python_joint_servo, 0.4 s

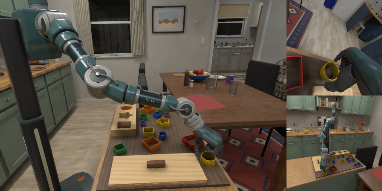R joints 1 52 20 44 36 -40 21, 344 -762 51, 0 -1 -100, 49 -87 1, 44, tips 15 6 125, 15 87 126, 6 44 74, -10 40 66, -22 39 59. Torso joints 845. Base. Camera -205 -971 492, 65 68 -34, 72 -70 -2
arm.servo_j([0.012, 0.902, 0.358, 0.773, 0.624, -0.693, 0.360])
arm.gripper.move(0.044)
arm.move_thumb(0.015, 0.006, 0.125)
arm.move_index(0.015, 0.087, 0.126)
arm.move_middle(0.006, 0.044, 0.074)
arm.move_ring(-0.010, 0.040, 0.066)
arm.move_little(-0.022, 0.039, 0.059)
torso.move(0.845)
base.move(0.000, 0.000, 0.000)

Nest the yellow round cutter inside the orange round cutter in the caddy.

arm.servo_j([0.030, 0.897, 0.348, 0.744, 0.624, -0.675, 0.346])
arm.gripper.move(0.019)
arm.move_thumb(0.015, 0.014, 0.125)
arm.move_index(0.015, 0.075, 0.126)
arm.move_little(-0.021, 0.039, 0.059)
